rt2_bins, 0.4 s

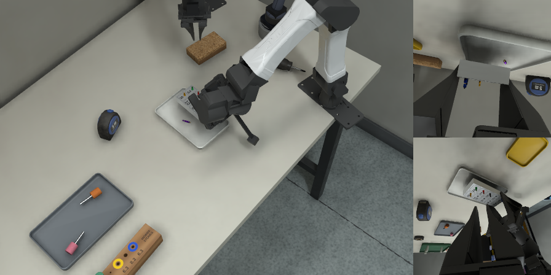R 292 4 176, 25 34 -91, -79 61 1, 14. L 368 151 44, 6 -76 -65, 100 9 -1, 60. Camera 814 806 1120, -30 -47 -83, -79 61 -5

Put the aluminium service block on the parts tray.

0 128 128 128 128 128 128 209 131 129 121 128 128 128 87
